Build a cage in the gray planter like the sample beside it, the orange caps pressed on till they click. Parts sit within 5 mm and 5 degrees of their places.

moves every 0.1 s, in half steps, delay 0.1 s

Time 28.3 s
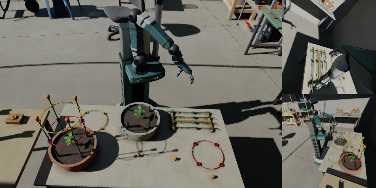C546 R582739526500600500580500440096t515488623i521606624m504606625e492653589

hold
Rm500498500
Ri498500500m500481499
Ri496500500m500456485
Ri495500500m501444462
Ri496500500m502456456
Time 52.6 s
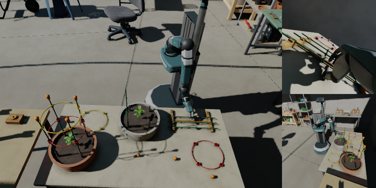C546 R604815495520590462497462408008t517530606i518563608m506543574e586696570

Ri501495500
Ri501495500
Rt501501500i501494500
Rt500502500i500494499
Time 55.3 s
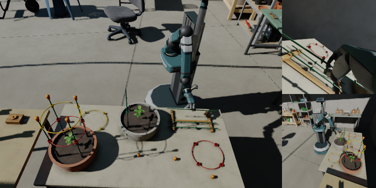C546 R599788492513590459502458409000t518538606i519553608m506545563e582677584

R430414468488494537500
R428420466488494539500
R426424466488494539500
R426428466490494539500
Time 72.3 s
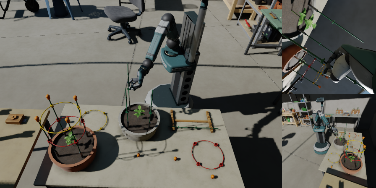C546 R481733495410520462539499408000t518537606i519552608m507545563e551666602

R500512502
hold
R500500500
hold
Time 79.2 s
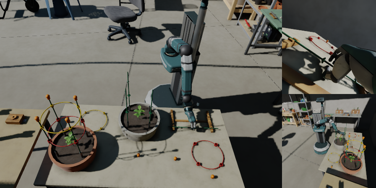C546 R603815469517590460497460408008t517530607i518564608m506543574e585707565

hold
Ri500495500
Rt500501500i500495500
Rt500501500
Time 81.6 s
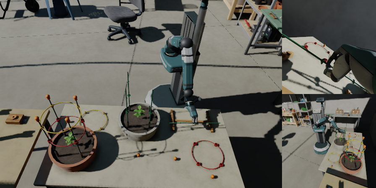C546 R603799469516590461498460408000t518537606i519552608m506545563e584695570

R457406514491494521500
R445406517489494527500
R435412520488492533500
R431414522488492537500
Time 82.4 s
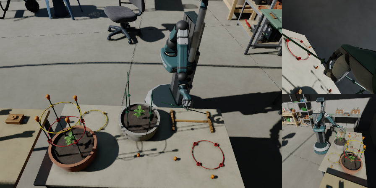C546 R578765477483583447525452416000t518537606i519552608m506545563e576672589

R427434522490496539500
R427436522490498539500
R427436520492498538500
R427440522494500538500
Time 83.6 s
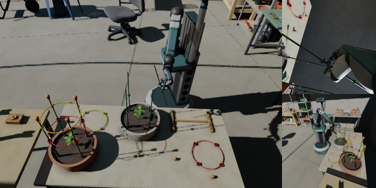C546 R534728489430536439558479421000t518537606i519552608m506545563e567658612

R431480518500506538500
R437498515500506534500
R456518510499504522500
R480528507501502510500
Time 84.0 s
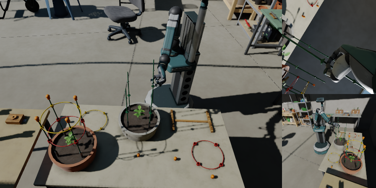C546 R521724493420518442558494419000t518537606i519552608m506545563e565658613

R492528502
R496520502
R498512500
R500506502
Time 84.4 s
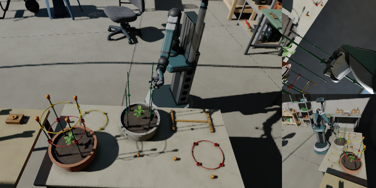C546 R519729493420516443558496418000t518537606i519552608m506545563e564659610

R500504500500500500500
hold
hold
hold
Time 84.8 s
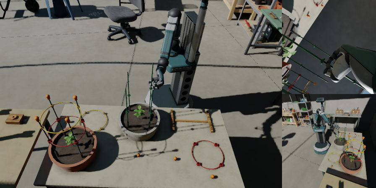C546 R519730493420516443558496418000t518537606i519552608m506545563e563660609

hold
hold
R502498502
hold
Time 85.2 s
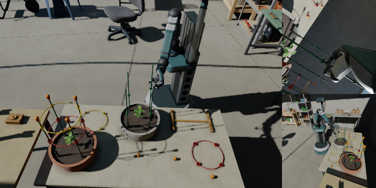C546 R519730493420516443558496418000t518537606i519552608m506545563e563660609

hold
R500500500
hold
R500500500
R498506500502500498500
R496512498506500498500
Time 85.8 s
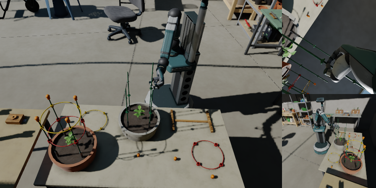C546 R519730493420516442558496418000t518537606i519552608m506545563e563660609

R496514498
R498514500
R500516502
R500520502
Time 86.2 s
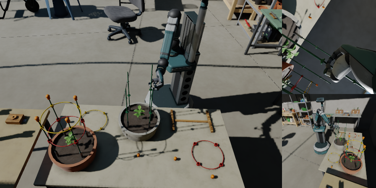C546 R519733493420518443557497418000t518537606i519552608m506545563e563660608

R500518500
R500512500
R500504500
hold
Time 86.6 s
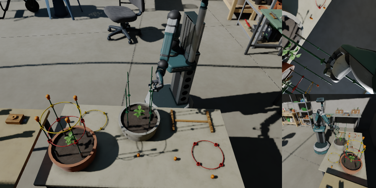C546 R519736493420518443557497418000t518537606i519552608m506545563e562661606

hold
hold
R500524500
R500548500
R500562500500500500500t501505498i501494496
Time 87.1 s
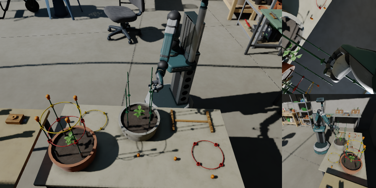C546 R519739493420518443557497418000t518537606i519552608m506545563e562662605

R500554502t501504498i501495496
R500534502t500501500i500498499
Rt500499500i500501500
Rt500497500i500503500
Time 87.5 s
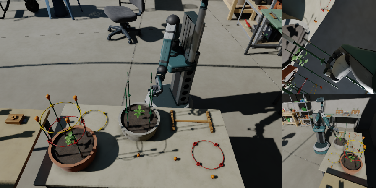C546 R519748493420518443557497418000t518537607i519552608m506545563e560666598

Rt500494501i500505500
Rt499490499i498515499m500499505
Rt499492501i498512500m500500506
Rt500495500m500500507
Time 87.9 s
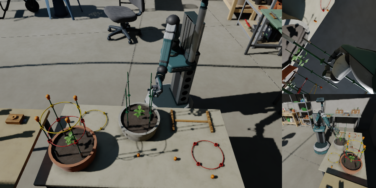C546 R519748493420518443557497418008t517530607i518562608m506544565e560666598

Rt500499500i500502500m500500506
Rm500499505
hold
hold
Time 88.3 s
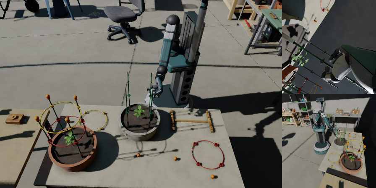C546 R519748493420518443557497418013t517527607i518566608m506543573e560666598

R521496515500498500500m500500501
R542490532500494500500
R556488543500492500500
R558494541502492498500
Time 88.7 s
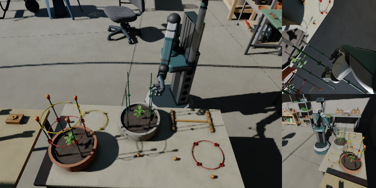C546 R524747497421518441559497420012t517527606i518566608m506543574e562664601

R557524525507492488500
R554556507513494477500
R541582486518498469500
R529590472520502467500
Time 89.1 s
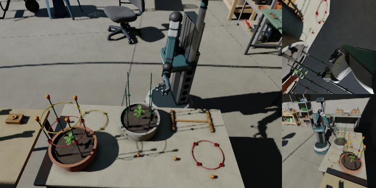C546 R536754501427530439563495422013t517527606i518566608m506543574e565662603

R522586471520504469500
R523576477519504475500
R517546487511502485500
hold
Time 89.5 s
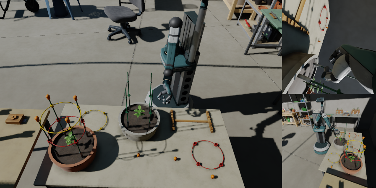C546 R540772496433551446560493420013t517527606i518566608m506543574e565668594

hold
hold
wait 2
Rt500499501i499501502
Rt501494509i498509511
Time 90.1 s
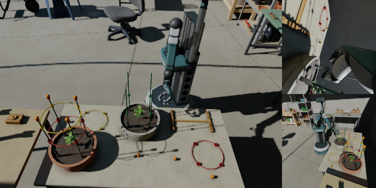C546 R541772495434552446560493420013t517527606i518566608m506543574e565669593

R500500500t500483517i497524517
Rt499469516i498532513
Rt498469509i500526506
Rt499476501
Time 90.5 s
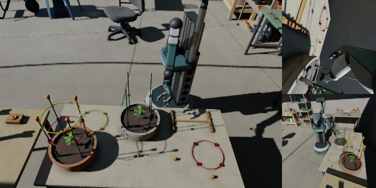C546 R541772495434552446560493420049t517505624i514594625m506543574e565669593

Rt499489499i501507499
Rt499495499
hold
B500500501
B496500509
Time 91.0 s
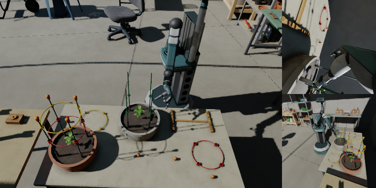C546 R541772495434552446560493420072t516488623i515605624m506543574e565669593

B490500526
R504500500500500500500 B482499546
R506498500 B477499559
B475499562
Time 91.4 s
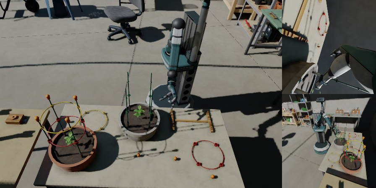C546 R554773493438552442565493424072t515488623i515605624m506543574e572669592

B478499557
B482499547
B490500527
R498500500
